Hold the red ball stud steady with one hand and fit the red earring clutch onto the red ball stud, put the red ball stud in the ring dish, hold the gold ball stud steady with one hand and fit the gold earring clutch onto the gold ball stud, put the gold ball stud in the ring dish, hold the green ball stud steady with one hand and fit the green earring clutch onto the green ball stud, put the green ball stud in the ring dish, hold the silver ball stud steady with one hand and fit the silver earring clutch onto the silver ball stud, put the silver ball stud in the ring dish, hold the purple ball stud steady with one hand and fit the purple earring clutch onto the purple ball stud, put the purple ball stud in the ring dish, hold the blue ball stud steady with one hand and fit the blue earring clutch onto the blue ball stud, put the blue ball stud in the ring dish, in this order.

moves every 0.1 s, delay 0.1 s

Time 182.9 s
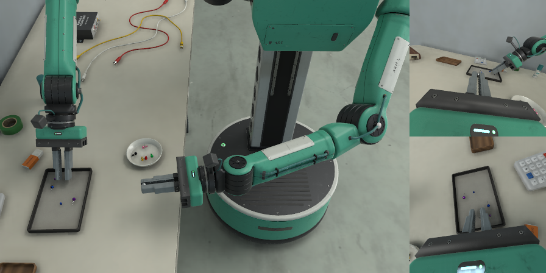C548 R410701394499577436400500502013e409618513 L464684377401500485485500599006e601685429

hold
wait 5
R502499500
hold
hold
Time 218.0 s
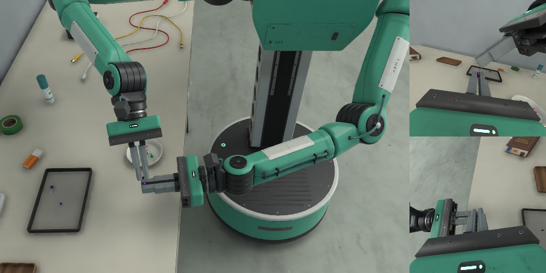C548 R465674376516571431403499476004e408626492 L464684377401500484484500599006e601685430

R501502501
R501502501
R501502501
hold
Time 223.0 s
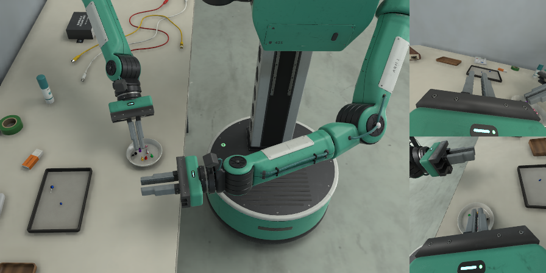C548 R456697415521559422403500474004e414624535 L464684377401500485485500599018e601685429

hold
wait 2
R501502500
R500505500
R500506500
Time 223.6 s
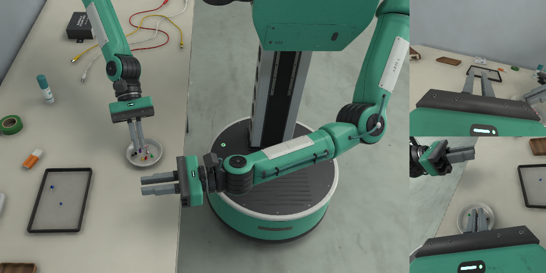C548 R456698415521559422403500474004e414624535 L464684377401500485485500599018e601685429

R501506501
R501504501
R501502501e501508502
R501501501e501507501
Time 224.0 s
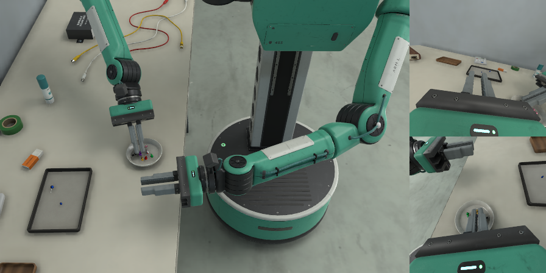C548 R456701415521559422403500474004e413626535 L464684377401500485485500599018e601685429

Re500503500
hold
hold
R501499500500501500514
R501499501500501500511
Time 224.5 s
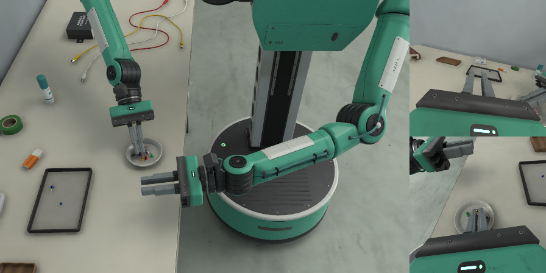C548 R456701415521559422403500474004e414629536 L464684377401500485485500599018e601685429

R501498501
hold
R501498501
R501494503
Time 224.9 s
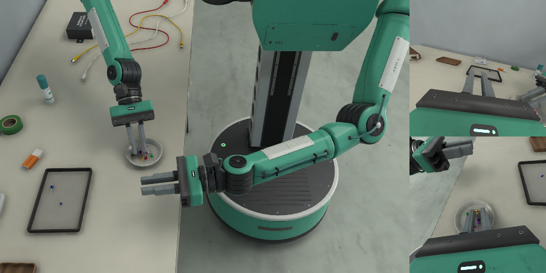C548 R456701415520559422403500475015e414629536 L464684377401500485485500599018e601685429

R499488503 L501499501501500500500
R492483499500500500497 L501498502507500501500
R483481493 L501498502515500503500
R474484487504501501500 L501498502521500503500e502494494
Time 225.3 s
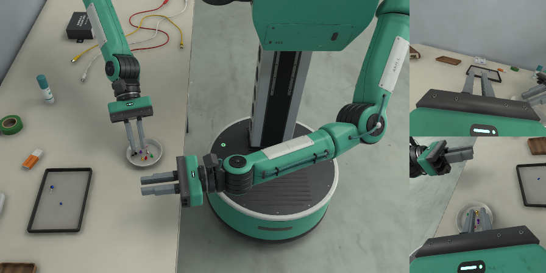C548 R454697415520559422403500475015e414624536 L464684377401500485485496599018e601685429

R467489483509503502500e494469472 L501498502524500503500
R462494479514505502500e493479472 L501498501526500504500
R458496477518506503500e493496469 L501499502529500505500
R455499477521506504500 L501498503531500505500
